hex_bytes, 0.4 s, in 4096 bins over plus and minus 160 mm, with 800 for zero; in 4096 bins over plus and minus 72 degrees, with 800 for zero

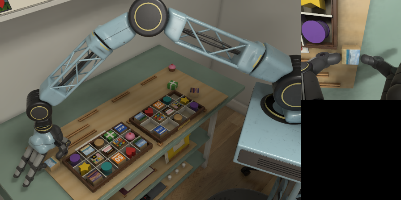R -362 950 783, -2 100 -4, -66 -4 -75, 44, tips 0 -35 158, 30 124 157, 0 33 160, -30 125 157. Base. Camera 987, 1 63 78, 100 -2 0

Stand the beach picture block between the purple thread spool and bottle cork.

800800800800800800CC28008577FF8008008008007AF809800800800800800800
